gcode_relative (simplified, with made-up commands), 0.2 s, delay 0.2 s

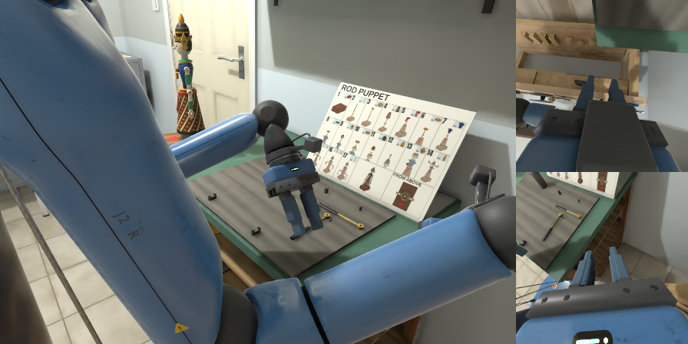R 568 -143 153, 37 64 -67, 86 -52 -1, 29. L 413 5 130, 10 -65 -75, 99 16 0, 29. Base. Camera 146 -475 520, 29 84 -45, 94 -33 0

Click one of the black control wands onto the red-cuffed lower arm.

T1 G91 G1 X3.1 Y2.9 Z-1.6 A-1.1 B1.0 C-1.0 S29.3
T2 G91 G1 X9.4 Y5.6 Z-3.2 A1.9 B0.5 C0.5 S32.2
M100 (base) -0.2 0.3 0.0
